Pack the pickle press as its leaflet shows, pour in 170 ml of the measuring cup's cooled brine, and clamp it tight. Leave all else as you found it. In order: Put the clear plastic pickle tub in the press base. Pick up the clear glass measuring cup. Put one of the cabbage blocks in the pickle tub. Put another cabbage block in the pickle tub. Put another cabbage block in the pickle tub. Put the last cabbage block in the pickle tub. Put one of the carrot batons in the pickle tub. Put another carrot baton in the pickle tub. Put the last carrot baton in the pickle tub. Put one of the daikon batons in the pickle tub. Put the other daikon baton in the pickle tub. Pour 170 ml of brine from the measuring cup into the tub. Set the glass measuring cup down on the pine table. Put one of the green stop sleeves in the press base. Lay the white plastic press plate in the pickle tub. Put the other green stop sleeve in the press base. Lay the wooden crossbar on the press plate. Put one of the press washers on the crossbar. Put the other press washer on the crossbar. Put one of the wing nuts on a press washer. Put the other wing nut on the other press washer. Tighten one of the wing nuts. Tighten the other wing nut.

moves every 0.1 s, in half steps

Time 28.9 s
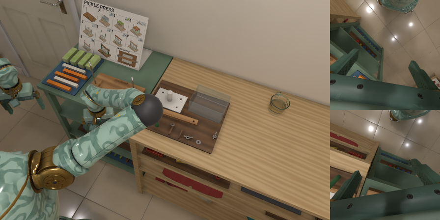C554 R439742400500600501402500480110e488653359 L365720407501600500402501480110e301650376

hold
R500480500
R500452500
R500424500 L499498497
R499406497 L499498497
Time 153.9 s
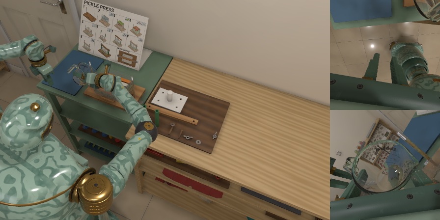C554 R402741479422530555559564549085e484729387 L367738461500600500573500432025e298699445

R502494496511500467500
R503490499511500467500
R503488499513500468500
R504490500513500468500
R507496499513500468500
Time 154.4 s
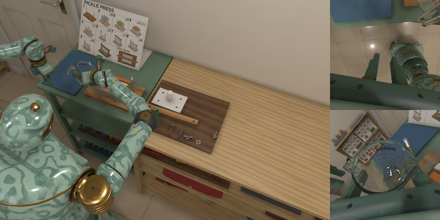C554 R403739479435547560576534555085e485713389 L367738461500600500573500432025e298699445

R509502500511500467500
R510506503512500465500
R510506503513500468500
R504502500508500481500
hold
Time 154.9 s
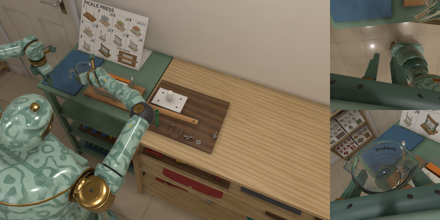C554 R405741479448555565581510557085e482702390 L367738461500600500573500432025e298699445

hold
hold
hold
hold
R502498496
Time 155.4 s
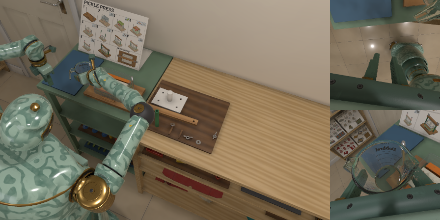C554 R405741479448555565581510557085e481702390 L367738461500600500573500432025e298699445

hold
R501498498
hold
hold
hold
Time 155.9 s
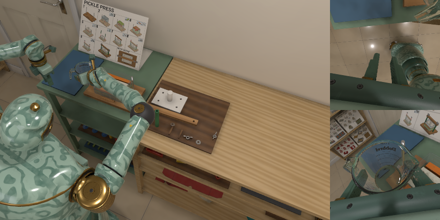C554 R405741479448555565581510557085e482702390 L367738461500600500573500432025e298699445

hold
hold
hold
hold
hold
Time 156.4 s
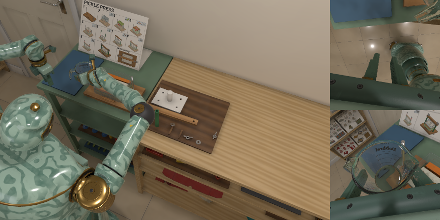C554 R405741479447555565581510557085e482702390 L367738461500600500573500432025e298699445

hold
hold
hold
hold
hold
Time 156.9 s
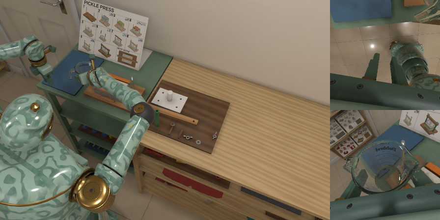C554 R405741479447555565581510557085e482702390 L367738461500600500573500432025e298699445

R530484487500510500500
R563472477500522500500 L505498496
R591466467498532499500 L529498484
R603470460496538498500 L558498472
R613472459499542497500e558458443 L584500463
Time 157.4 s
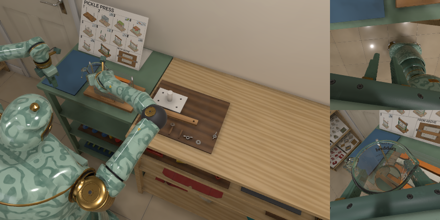C554 R426734472466556575593510535085e493694381 L375738457500600500574500432025e303697448

R615472460499542497500e551462444 L597500455
R611472460498540499500e547464443 L602500451
R611474458496540498500 L604500452
R611476458496542498500 L603498453
R615480456498544499500 L604500452
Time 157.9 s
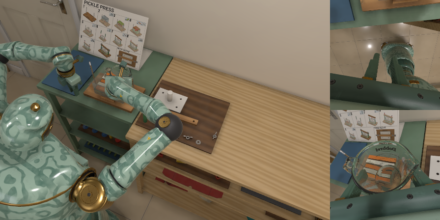C554 R452729463493558581600509502085e505686366 L400738446499600500573500432025e330692457

R615492456499542497500e530480446 L604500452501500498500
R613504455499542497500e525484450 L600500454
R613510452497542496500e523490453 L579500463
R614514453496542498500e524500456 L555500475
R614512453498544499500e522498455 L528498486
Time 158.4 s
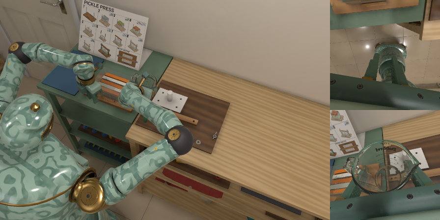C554 R486730449528559576592507461085e513683352 L424739435499600500573500432025e355690458

R613514452499544497500e516498463
R612514449497542496500e515502465 L500498500
R612516449497542496500e514502466
R612520449498542499500
R609522450498542499500
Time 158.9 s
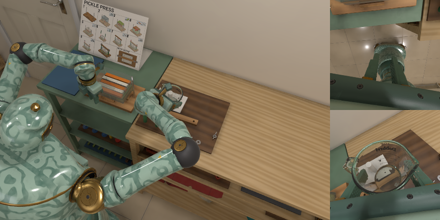C554 R516736437554560559571505429085e517684343 L424738435500600500573500432025e356691458

R607526449499542497500
R607526449497542496500
R607526449497542496500e507508488
R608526447499542497500
R606526448499542497500
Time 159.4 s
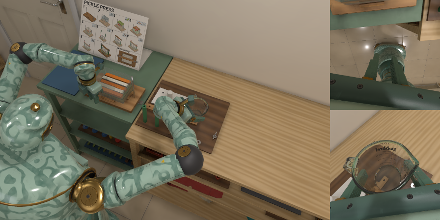C554 R541742425572559537543503410085e520688338 L424738435500600500573500432025e356691458

R607528446498542499500
R604526447498542499500
R604526447497542496500
R602526446497540496500e501520519
R601526448499540497500e499522522
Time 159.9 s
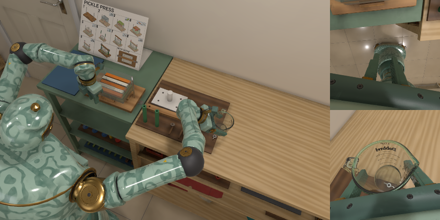C554 R570751411581559506507501400085e521694340 L424738435500600500573500432025e356691458

R601524448499540497500
R594524449497538496500
R574518460499530497500
R551510473499522497500
R525502484
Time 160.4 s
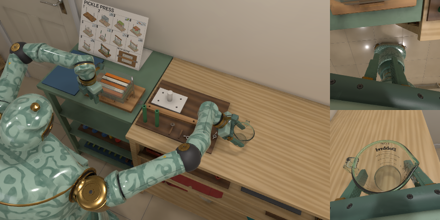C554 R592757399579558480475500403085e520703348 L424739435500600500573500432025e356690458

R506498494
hold
hold
hold
hold
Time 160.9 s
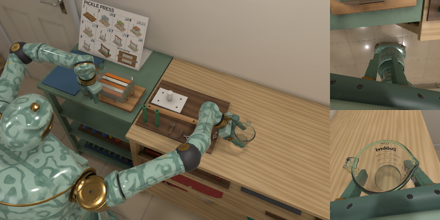C554 R593757399579557480475500403085e520703348 L424738435500600500573500432025e356690458

hold
hold
hold
hold
hold
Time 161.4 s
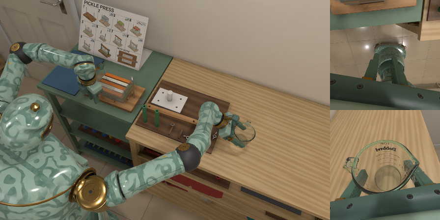C554 R593757399579557480475500403085e520703348 L424738435500600500573500432025e356690458

hold
hold
hold
hold
B501496502
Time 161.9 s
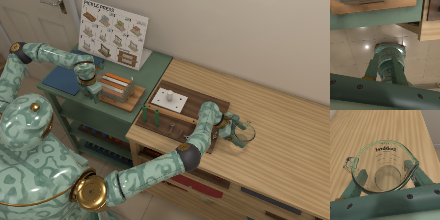C554 R593757399579557480475500403085e520703348 L424738435500600500574500432025e356690458

B504488506
B507478511
B510469516
B513460521
B517452526
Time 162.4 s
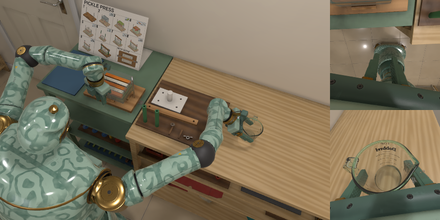C554 R603757406580557483480500402085e533703351 L432738434500600500577500436025e363691453

B519447529
B520441531
B522437533
B523435534
B523435534
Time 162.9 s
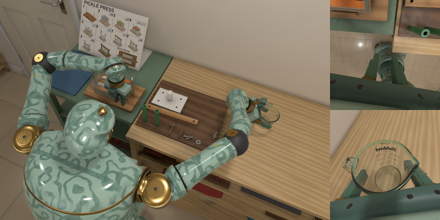C554 R628757427582558494493500400085e563703362 L456738432500600500584500446025e382690443

B522437533
R496494500 B521439532
B519445529
B517450526
B514458522
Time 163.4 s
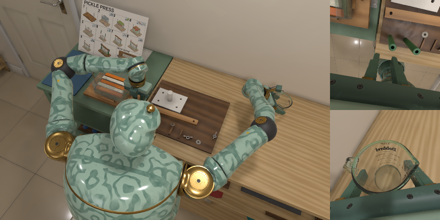C554 R648757447582558503503500400085e591703376 L476739434500600500590500456025e402690436

B511466518
B508475513
B505484508
hold
hold
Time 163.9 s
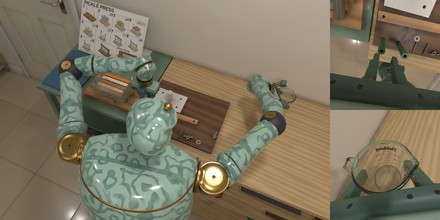C554 R653757454582558506507500400085e601703382 L482739434500600500591500459025e410690434

hold
hold
hold
hold
hold
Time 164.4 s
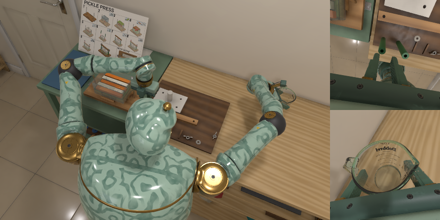C554 R653757453582557506507500400085e600703382 L482738434500600500591500459025e410690434

hold
hold
hold
hold
hold
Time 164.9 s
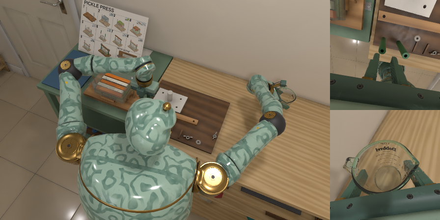C554 R653757453582557506507500400085e600703382 L482738434500600500591500459025e410690434

hold
hold
hold
hold
hold
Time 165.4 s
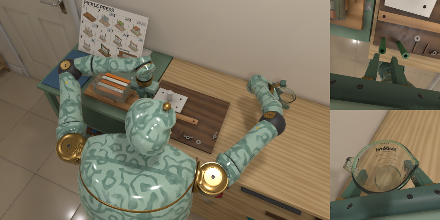C554 R653757453582557506507500400085e600703382 L482738434500600500591500459025e410690434

hold
hold
hold
hold
hold
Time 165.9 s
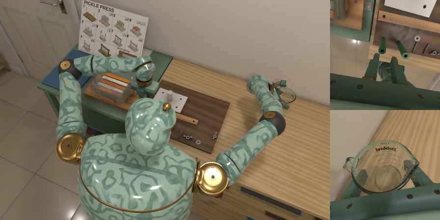C554 R653757453582557506507500400085e600703382 L482738434500600500591500459025e410690434

hold
R494516503
R492538507
R493556505
R497560501
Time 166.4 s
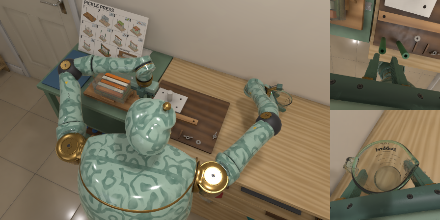C554 R652765455582557505507500400085e599708384 L482739434500600500591500459025e410690434

R498548499
R499530497
hold
R497502496
hold
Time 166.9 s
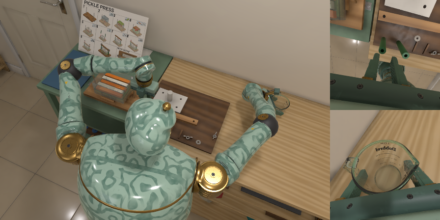C554 R652772455582557506507500400085e598712385 L482738434500600500591500459025e410690434

hold
R499502497499500502510
hold
hold
hold
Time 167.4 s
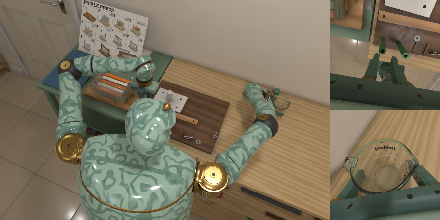C554 R652772454582557506507500400095e598712385 L482738434500600500591500459025e410691434

R489490499 L497496501
R472478496 L493494505
R459468496 L492494507
R452462497 L494496503
R443460496
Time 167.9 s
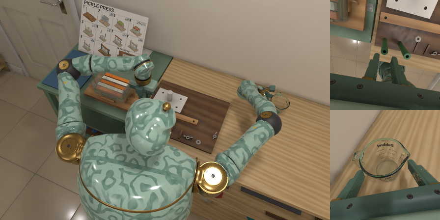C554 R643765454582557506507500400095e599707384 L480738436500600500591500459025e408690434

R429458496498498504500
R411464500493488510500
R397474506486478517500
R391482509482474524500
R388486510481470526500
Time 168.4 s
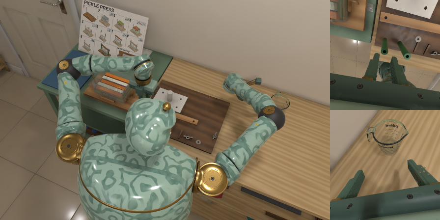C554 R617758455571569513524493403095e598697383 L480738436500600500591500459025e408690434

R384488508481470526500
R384486508480470528500
R382484509480468528500
R383484510483468527500e478480515
R383484507483468527500
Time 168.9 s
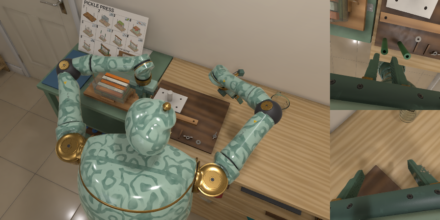C554 R590755458551584517550487415095e594691386 L480738436500600500591500459025e408690434

R381484506480468528500
R383484507480470528500
R383484507481470526500
R383484505483468527500
R380484503482468529500
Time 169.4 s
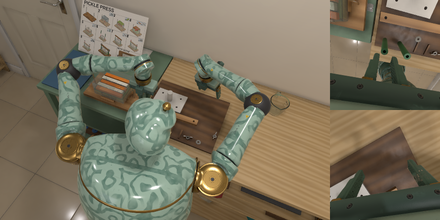C554 R556750459522597512577490438095e585689393 L480738436500600500591500459025e408690434

R384482503481470526500
R386482504481470526500
R401486503485474524500
R427488501490480518500
R454492500494488511500
